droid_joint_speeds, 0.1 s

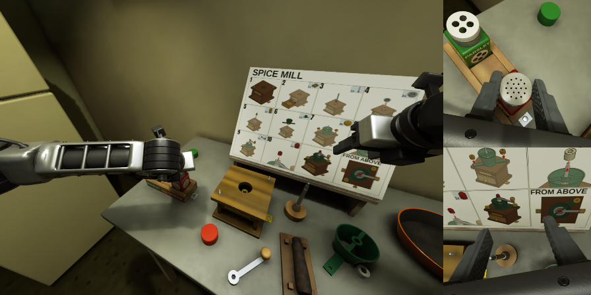R joints 118 73 -97 134 -106 85 70, 418 -274 1067, 62 -8 -78, -14 -99 -1, 61. L joints 81 45 -89 127 -139 97 98, 462 180 939, 63 21 -75, 32 -95 0, 36. Torso joints 379. Base. Camera 124 7 1269, 81 7 -58, 9 -100 0

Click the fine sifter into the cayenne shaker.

[0.02, 0.05, 0.01, 0.06, 0.00, 0.01, 0.01, 0.44, 0.29, 0.01, 0.02, 0.09, 0.28, 0.10, 0.01, 0.78, 0.005, 0.000, 0.000, 0.00]
